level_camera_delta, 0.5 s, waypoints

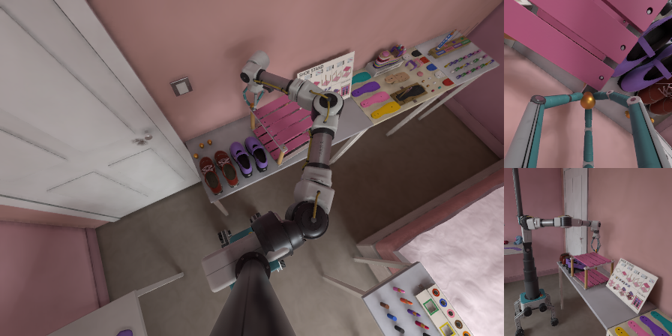R 3 920 731, -8 100 3, -81 -4 -59, 25, tips 0 -18 198, 15 9 198, -17 11 199. Base. Camera 1168, 0 93 36, 100 0 0

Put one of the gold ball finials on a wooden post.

R499501500500500500507t500497500i504502500m496502500 B500500500
